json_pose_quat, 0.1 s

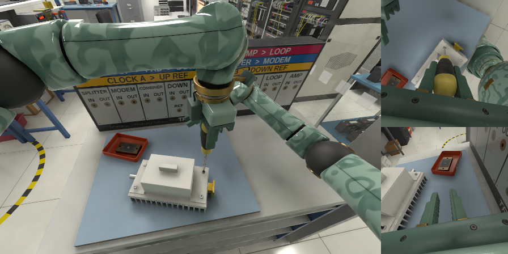R 566 -56 128, -9 88 -46, 100 10 -1, 20. L 399 -81 217, 0 0 -100, -99 -17 0, 29. Base. Head -7 44. Camera 161 -11 492, 71 -9 -70, -12 -99 0
{"right": {"position": [0.566, -0.056, 0.128], "rotation": [0.384, -0.577, -0.632, -0.346], "gripper": 0.020}, "left": {"position": [0.399, -0.081, 0.217], "rotation": [0.002, 0.764, -0.646, -0.001], "gripper": 0.029}, "base": [0.000, 0.000, 0.000], "head": [-0.124, 0.770]}

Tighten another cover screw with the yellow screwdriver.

{"left": {"position": [0.400, -0.080, 0.214], "rotation": [0.004, 0.586, -0.811, -0.005], "gripper": 0.000}}
